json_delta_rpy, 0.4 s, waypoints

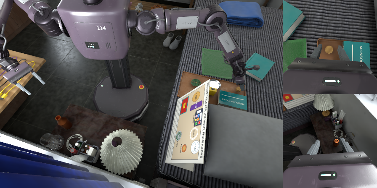R 307 -323 356, 40 58 -71, 82 -57 0, 70. L 101 883 137, 15 55 -82, 96 -26 0, 54. Base. Camera 696 237 973, -51 -3 -86, -4 100 -1

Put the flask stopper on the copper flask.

{"right": {"position": {"x": 0.0, "y": -0.3, "z": -0.1}, "rotation": {"roll": 0.1, "pitch": 0.0, "yaw": 0.0}}, "left": {"position": {"x": -1.3, "y": 1.1, "z": -42.9}, "rotation": {"roll": 0.0, "pitch": 0.0, "yaw": -0.1}}, "base": {"forward": 0.0, "left": -0.1, "turn_left": 0.0}}
